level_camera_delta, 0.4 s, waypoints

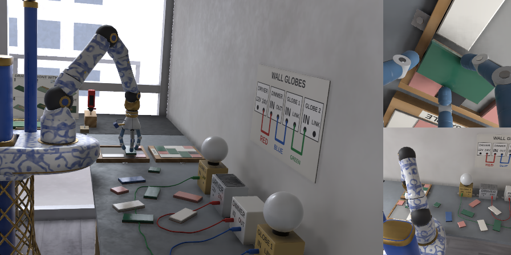R -250 574 2057, 1 100 -3, -26 3 97, 54, tips 0 -45 147, 26 12 150, -29 13 150. Base. Camera 638, 2 22 98, 100 -8 0

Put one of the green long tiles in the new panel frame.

R498502501500500500485t500499500i487498496m513497497 B500500500
